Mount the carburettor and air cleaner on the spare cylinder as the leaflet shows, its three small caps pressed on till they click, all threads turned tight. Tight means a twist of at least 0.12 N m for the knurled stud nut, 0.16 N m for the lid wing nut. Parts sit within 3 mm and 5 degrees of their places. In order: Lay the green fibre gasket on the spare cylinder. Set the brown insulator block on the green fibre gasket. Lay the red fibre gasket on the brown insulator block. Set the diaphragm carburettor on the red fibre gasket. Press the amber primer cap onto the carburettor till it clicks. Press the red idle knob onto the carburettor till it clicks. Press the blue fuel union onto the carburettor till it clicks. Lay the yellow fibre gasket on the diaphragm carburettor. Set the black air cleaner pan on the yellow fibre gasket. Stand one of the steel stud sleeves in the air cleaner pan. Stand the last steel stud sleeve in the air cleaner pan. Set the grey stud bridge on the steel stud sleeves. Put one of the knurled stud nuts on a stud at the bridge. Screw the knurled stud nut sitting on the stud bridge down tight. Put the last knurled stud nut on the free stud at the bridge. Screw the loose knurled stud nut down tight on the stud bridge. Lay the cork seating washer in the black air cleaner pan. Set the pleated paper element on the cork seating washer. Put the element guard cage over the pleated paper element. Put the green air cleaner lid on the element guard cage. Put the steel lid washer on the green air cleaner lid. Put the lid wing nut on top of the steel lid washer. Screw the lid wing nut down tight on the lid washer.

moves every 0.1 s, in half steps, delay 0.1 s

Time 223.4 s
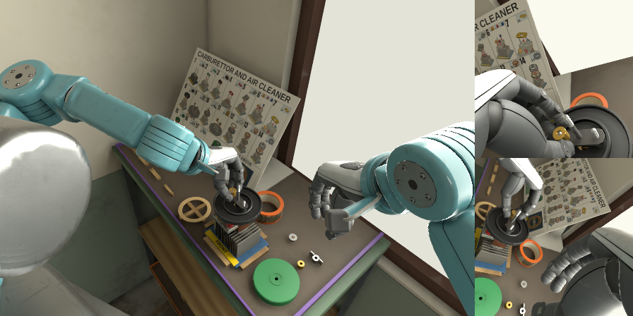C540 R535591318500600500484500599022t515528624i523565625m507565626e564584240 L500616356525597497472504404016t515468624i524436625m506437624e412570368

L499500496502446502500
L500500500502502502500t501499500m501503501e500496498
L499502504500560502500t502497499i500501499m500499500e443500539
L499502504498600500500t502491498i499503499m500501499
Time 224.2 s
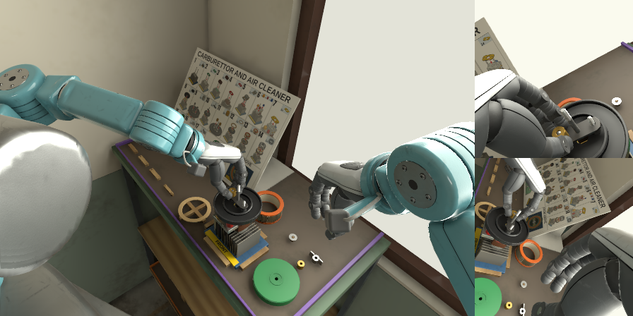C540 R535591318500600500484500599022t515528624i523565625m507565626e564584240 L500616356519597485424504435007t517463623i523441625m506440624e404574373

L505498505500570498500t500490496i499506498m500504498
L505498503500534498500t500499500i500501500m501500500
L502498500500490498500t499501500i500499500m501498501
L498498498500448500500t499501500i500498500m500497501
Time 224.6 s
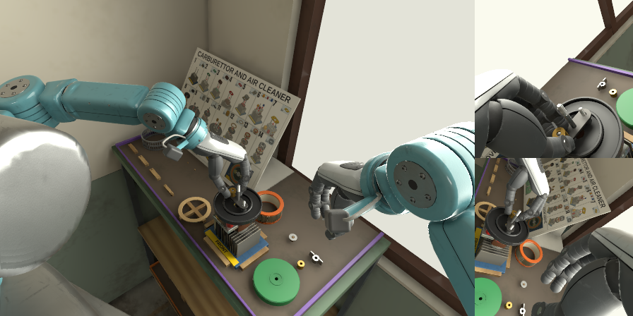C540 R535591318500600500484500599022t515528624i523565625m507565626e564584240 L500616357513597479405505468009t518465624i523441625m506441623e400581376

L495500497500420500500i500498500m500497500e518458483
L497500494500404500500
L499500492500392500500i500499500m500501500
L501500496500384500500e595456436
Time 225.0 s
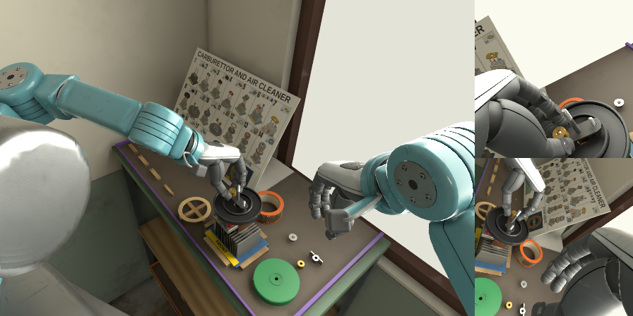C540 R535591318500600500484500599022t515528624i523565625m507565626e564584240 L500616356523597489441505420012t517465624i523438625m506438624e405573372

L502500498500382500500t498501500i501499500m501498501
L502500498502418502500t498502500m501502501
Lt499492498i500503499m500502499
L498502502500528502500t502479493i498510497m499509496
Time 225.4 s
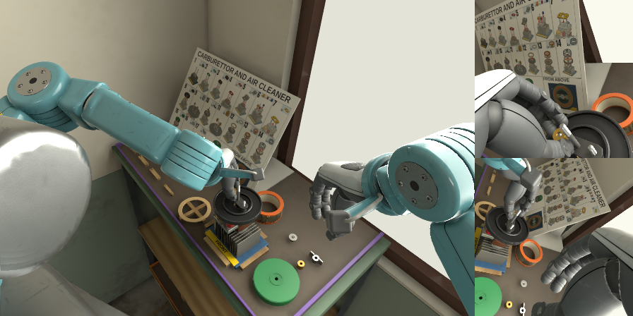C540 R536591317500600500484500599022t515528624i523565625m507565626e564584240 L500616356524597506505505400014t515467624i524437625m507438625e423567360

L496502503500580500500t504469485i497515494m499513493e428510554
L497502505500608500500t503472487i498512496
L499500506500616500500t501474488m500512495e403542564
L501500506500610500500t499476489m500511496e422536545
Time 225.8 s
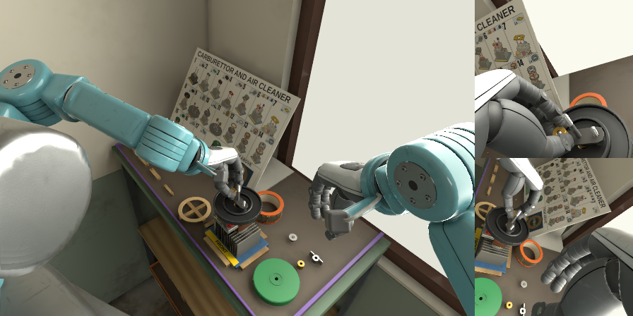C540 R535591318500600500484500599022t515528624i523565625m507565626e564584240 L500616356523597492449505414006t519462623i523441624m506441623e412570368

L503500506500598500500t497477490i498511496m500509496
L507500503498588498500t495482492i498509496m500506497
L504500501498558498500t493485493i499508497m500505498
L502498502500524498500t491488495i500505498m500503499
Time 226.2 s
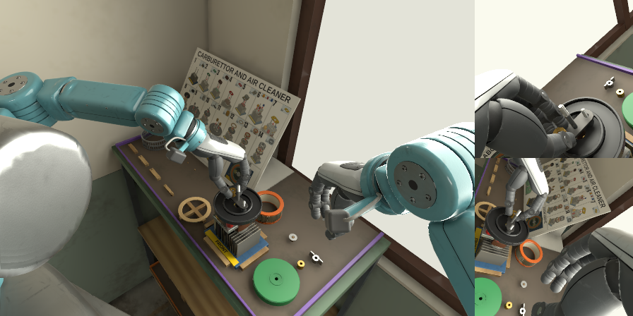C540 R535591318500600500484500599022t515528624i523565625m507565626e564584240 L500616357513597479406505466005t522462623i523442624m506442623e400579375

Lt491487495
Lt490486494m501504499
Lt495488496i499504499m500504499
L500500502500498500500t497495498i500501499m500502499
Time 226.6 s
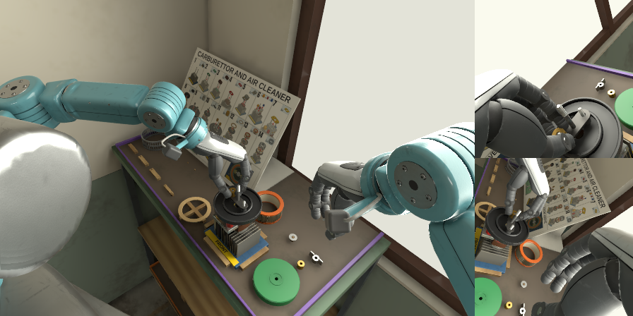C540 R535591318500600500484500599022t515528624i523565625m507565626e564584240 L500616357512597478404505471006t519462623i524442624m506441624e400581376

L500500502500492500500t501500500i500499500m499500500
L498500500500466500500t501501500m500499500
L496500499500434500500t500501500i500498500m500498500
L495500497500414500500
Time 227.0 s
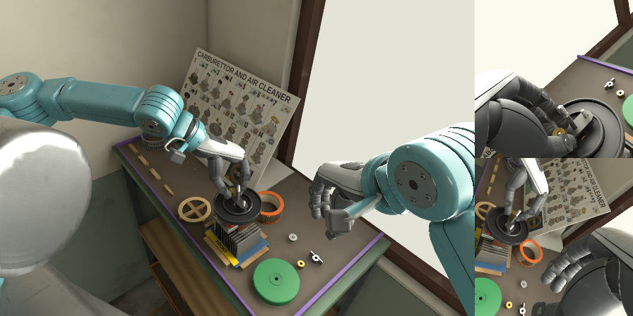C540 R535591318500600500484500599022t515528624i523565625m507565626e564584240 L500616357516597481411505454009t521464624i524441624m505440624e400579376

L497500494500400500500
L501500494500390500500
L503500495500382500500m500501500
L502500498500392500500t495503501i500495502m501500502e596476428
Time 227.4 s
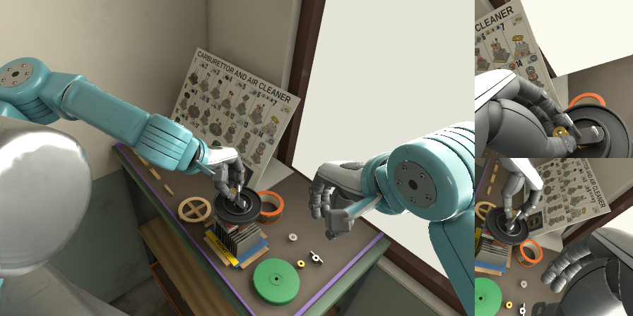C540 R535591318500600500484500599022t515528624i523565625m507565626e564584240 L500616356525597496467505406011t520465624i524439624m505439624e411569368

L500500498502436502500m501501502
L500502500502492502500t498495499i499499501m501500500
L498502502498552500500t501480493i498510497m500507496
L498502502498594500500t503469486i498516494m499513493
